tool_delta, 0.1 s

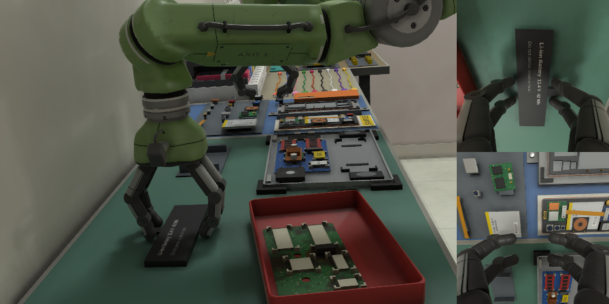R 61 249 1207, 0 100 0, 99 0 -12, 45, tips 19 -31 131, 18 30 131, -18 30 130, -18 -30 130. L -92 309 710, 0 100 0, -99 0 13, 58, tips 18 37 146, 18 -37 146, -18 -37 146, -18 37 146. Base. Camera 324, -2 29 96, 100 8 0

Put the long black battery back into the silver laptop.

R500500500500500500500t500500501i500500500m500500500r500500500 L500500502500500500496t500497500i500503500m500503500r500497500 B500500500
